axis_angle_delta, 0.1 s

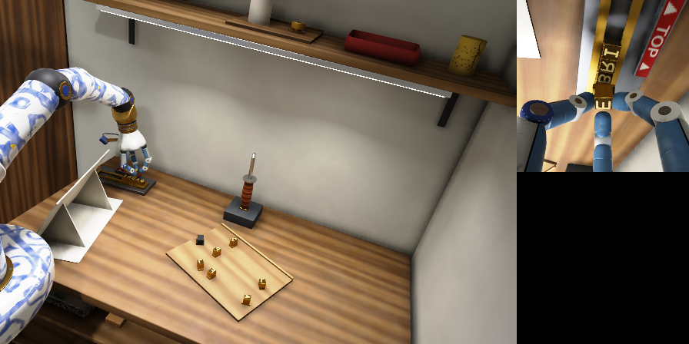R 654 221 77, 12 -17 -98, 99 8 10, 15, tips 0 -17 146, 15 10 147, -10 6 145. Base. Camera -107 -688 801, 75 43 -50, 57 -80 17

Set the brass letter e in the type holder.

position: -2.4 6.4 0.0; rotation: 0.00 0.00 -1.00 6.0; gripper: 0.1; thumb: 0.0 0.4 -0.1; index: -0.3 -0.5 -0.2; middle: 0.0 0.0 0.0
base: 0.0 0.0 0.0
